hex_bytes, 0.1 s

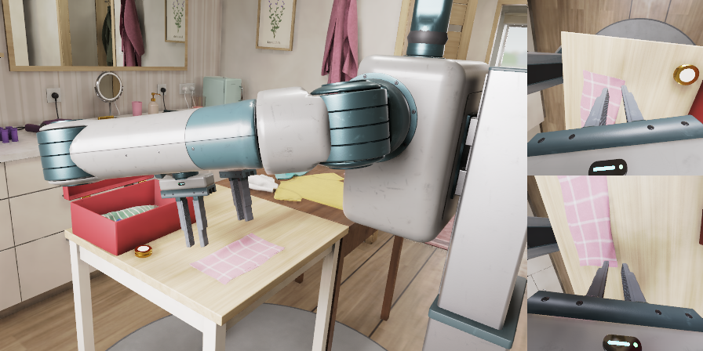R -23 472 1109, 23 95 -18, -57 29 77, 28. L -134 470 926, 20 97 -15, -92 24 32, 28. Base. Camera 534, 2 30 95, 100 -7 0

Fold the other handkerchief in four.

80A7F27F97FA8138D6BFE8107B77FA7E97E0728C00800800800
